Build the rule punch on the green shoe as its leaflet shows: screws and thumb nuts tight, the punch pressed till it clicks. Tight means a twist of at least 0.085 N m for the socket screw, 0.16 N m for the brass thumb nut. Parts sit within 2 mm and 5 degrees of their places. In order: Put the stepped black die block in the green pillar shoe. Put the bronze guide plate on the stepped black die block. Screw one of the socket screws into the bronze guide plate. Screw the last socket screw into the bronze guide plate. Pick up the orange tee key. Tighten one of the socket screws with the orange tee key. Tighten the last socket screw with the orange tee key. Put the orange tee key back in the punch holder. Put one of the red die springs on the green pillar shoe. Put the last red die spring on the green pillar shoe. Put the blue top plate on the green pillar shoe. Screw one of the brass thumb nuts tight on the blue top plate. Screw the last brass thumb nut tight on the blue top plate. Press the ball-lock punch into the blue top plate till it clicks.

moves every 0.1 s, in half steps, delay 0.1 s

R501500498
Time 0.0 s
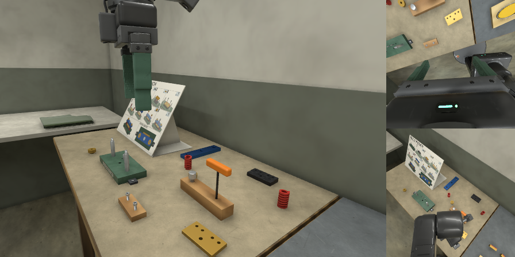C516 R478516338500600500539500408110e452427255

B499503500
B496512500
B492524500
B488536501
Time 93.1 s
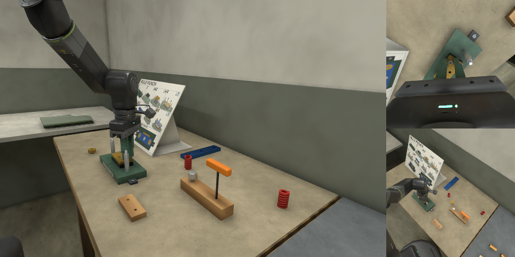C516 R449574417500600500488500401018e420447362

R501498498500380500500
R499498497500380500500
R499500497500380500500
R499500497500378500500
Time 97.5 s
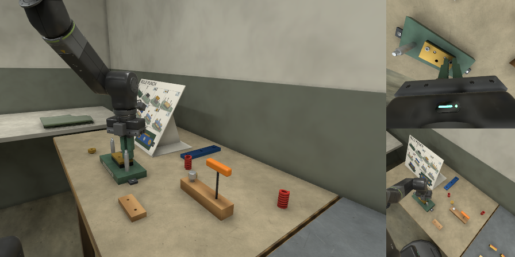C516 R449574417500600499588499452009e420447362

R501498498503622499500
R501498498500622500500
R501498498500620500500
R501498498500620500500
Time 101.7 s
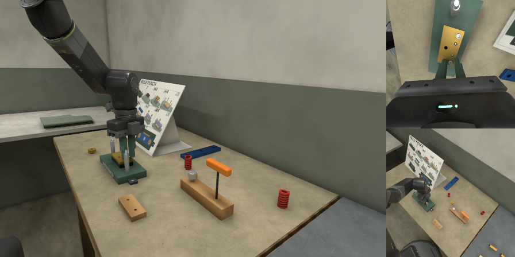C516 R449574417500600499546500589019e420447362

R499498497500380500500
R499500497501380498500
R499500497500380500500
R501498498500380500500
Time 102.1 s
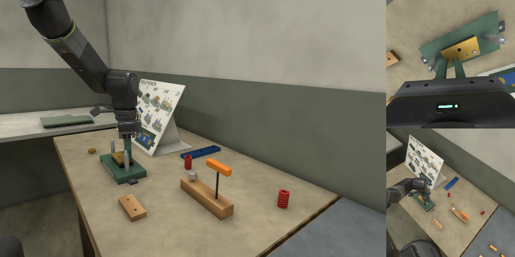C516 R449574417500600500459500591019e420447362

R501498498500406500500
R499498497500454500500
hold
hold
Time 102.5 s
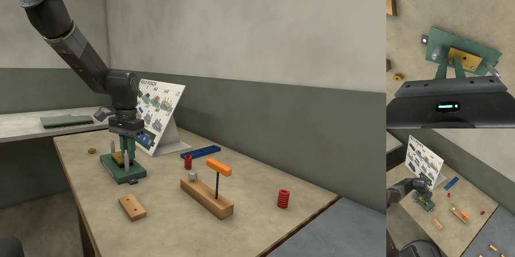C516 R449574417500600499412500548019e420447362

R500498500502500501482
hold
hold
hold
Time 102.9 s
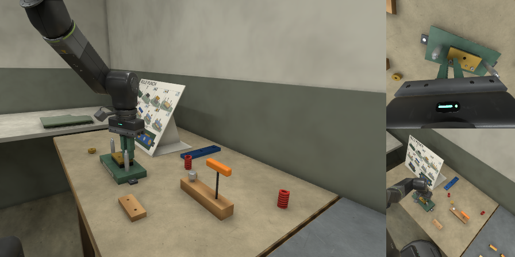C516 R449574417500600500412500548009e420447362

R499498497500510500500
R499498497500550500500
R499500497500594500500
R499498497500616500500
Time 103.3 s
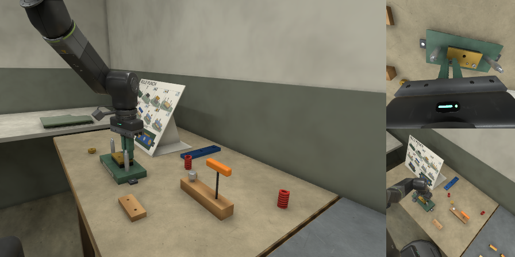C516 R449574417500600500427500568009e420447362

R499498497500620500500
R499498497500620500500
R499498497500620500500
R499500497500620500500
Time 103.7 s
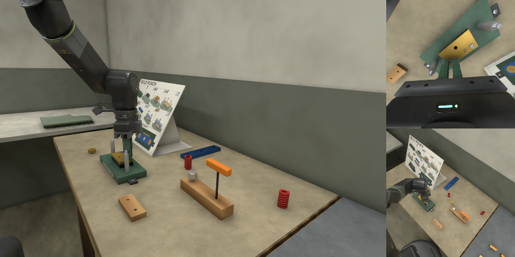C516 R449574417500600500507500600009e420447362

R498500499500620500500
R498500499500620500500
R498500499500620500500
R498500499500620500500
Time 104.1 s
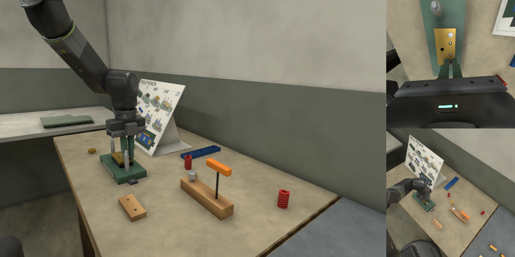C516 R449574417500600500582500557009e420447362

R498498499502620501500
R500498500502620501500
R500500500502620501500
R500500500500620500500
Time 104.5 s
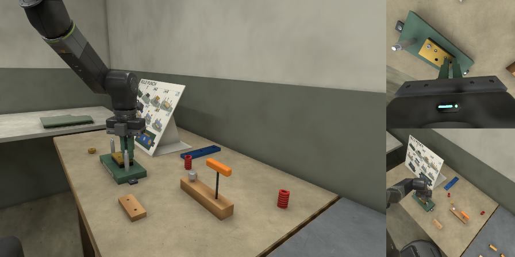C516 R449574417500600500596500472009e420447362

R500500500500620500500
R500498500502620501500
R501498498502620501500
R501498498501620498500
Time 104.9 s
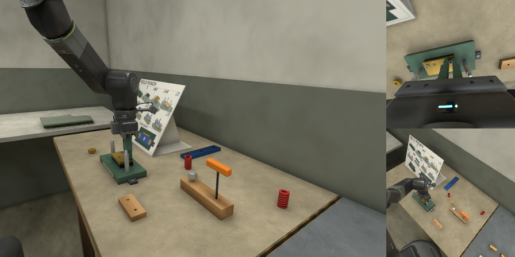C516 R449574417500600500538500408009e420447362

R501498498501620498500
R501500498500620500500
R501500498502620501500
R501500498500620500500
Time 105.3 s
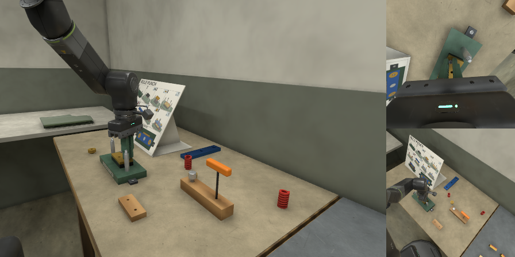C516 R449575417500600500443500418009e420447362

R501500498500620500500
R499500497501620498500
R499498497501612498500
R499498497500570500500
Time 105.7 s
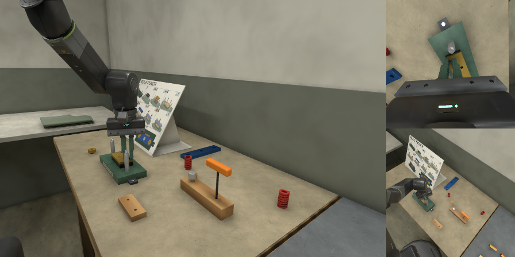C516 R449575417500600500402500482009e420447362

hold
R499498497500504500500
hold
hold
R499498497500500500527
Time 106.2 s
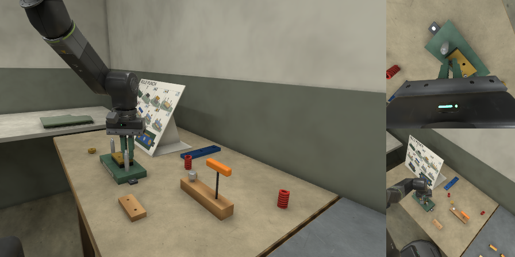C516 R449575417500600500400500502009e420447362

hold
hold
hold
hold
hold
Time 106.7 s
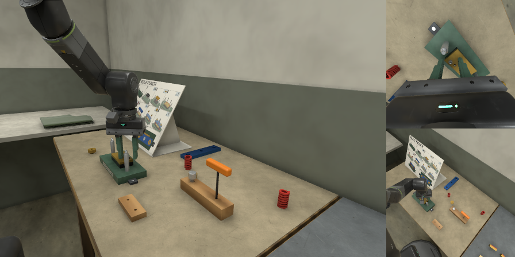C516 R449575417500600500400500502036e420447362

R501496498
R501478498
R499456497
R499434497
R501420498
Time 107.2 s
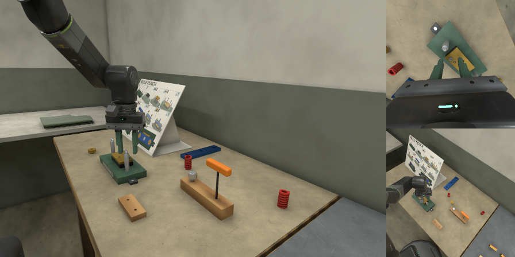C516 R449566417500600500400500502036e419443357

R509416491500496500500
R522422480500492500500
R544436465500488500500
R566452449500484500500
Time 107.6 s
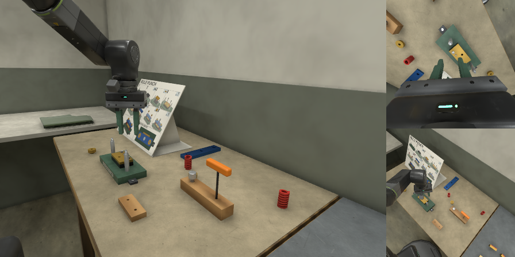C516 R453551414500600500400500498036e418439349

R581468439500480500500
R585476435500476500500
R589482432498474499500
R590484430498472499500
